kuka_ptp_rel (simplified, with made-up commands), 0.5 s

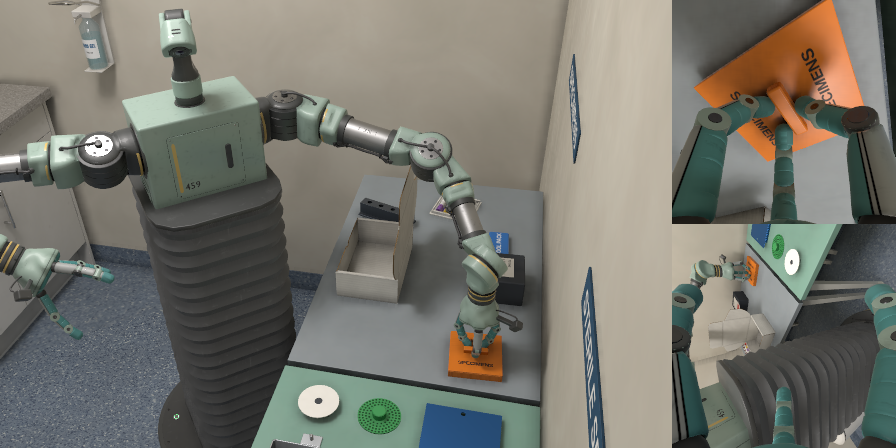R joints 64 104 -67 129 -56 55 -54, 338 -311 340, 35 74 -57, -54 -34 -77, 142, tips 0 -82 147, 71 41 147, -71 41 147. L joints 83 45 -120 58 -93 68 -45, 555 445 36, 0 0 -100, 81 -58 0, 22, tips 0 20 147, 16 -9 147, -17 -10 147. Torso joints 438. Base. Camera 1448 -292 1191, -75 33 -58, 43 90 -4

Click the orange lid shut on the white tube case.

R: PTP_REL {A1 0.01, A2 -0.01, A3 -0.03, A4 -0.05, A5 0.02, A6 0.03, A7 -0.07}
L: PTP_REL {A1 -0.09, A2 -0.08, A3 0.03, A4 -0.21, A5 0.06, A6 0.00, A7 -0.12}
L: GRIP(12.1)
L: SET_index({index_x -2.3, index_y 1.2, index_z -0.6})
L: SET_middle({middle_x 6.8, middle_y 3.5, middle_z -0.8})
